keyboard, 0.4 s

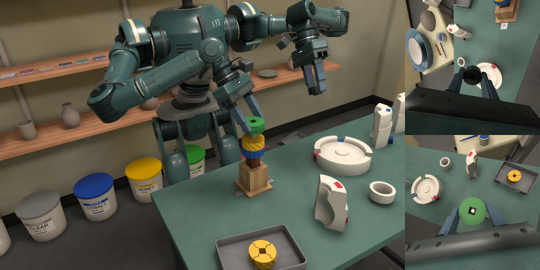R 100 369 689, 45 83 -32, -59 1 -81, 59. L 285 326 773, 14 86 -49, -23 51 83, 37. Base. Camera 580, -4 50 87, 100 8 0

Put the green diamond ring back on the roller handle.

R> f21 x5 L> x6
